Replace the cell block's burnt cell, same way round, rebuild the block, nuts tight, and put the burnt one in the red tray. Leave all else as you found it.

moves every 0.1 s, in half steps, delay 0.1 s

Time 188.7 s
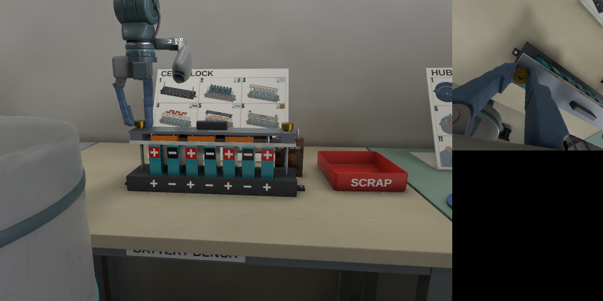C514 R455537443500600500599500510024e439395389

hold
hold
R498496498498492500500
R498496504498452500500
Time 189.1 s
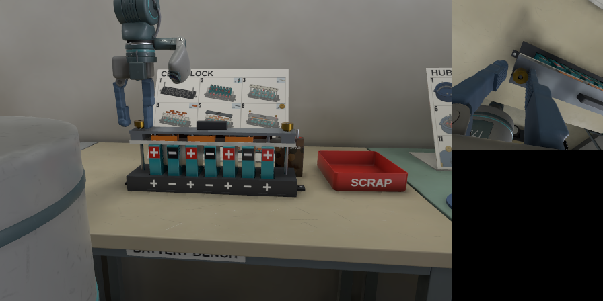C514 R455537443500600500600500499037e439395388

R500498512500408500500
R498498514502386500500
R492498512502382501500
R486496508500382500500
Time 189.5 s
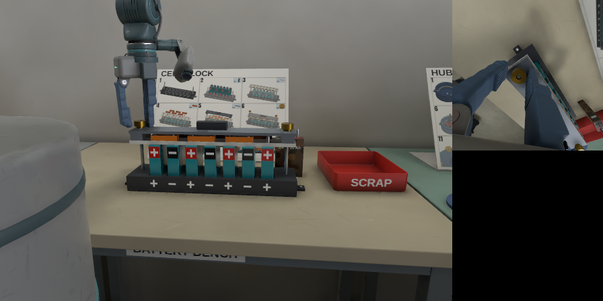C514 R455537446500600500579500561037e439396390

R483496506500382500500
R485498502500382500500
R485498499501382502500
R483498496502384502500
